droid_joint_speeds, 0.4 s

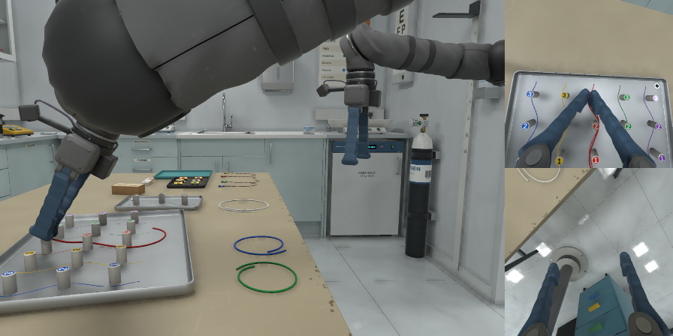R joints 76 35 -76 96 120 -120 77, 545 -157 930, 0 0 -100, 39 -92 0, 124. L joints 53 42 -52 75 66 -107 -67, 667 471 849, 27 42 -87, 84 -54 0, 1. Camera 36 561 1022, 77 -62 -14, -62 -78 0

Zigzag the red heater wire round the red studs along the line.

[0.00, 0.00, 0.00, 0.00, 0.00, 0.00, 0.00, 0.00, -0.02, 0.15, 0.02, -0.06, -0.04, 0.55, -0.91, 0.99]
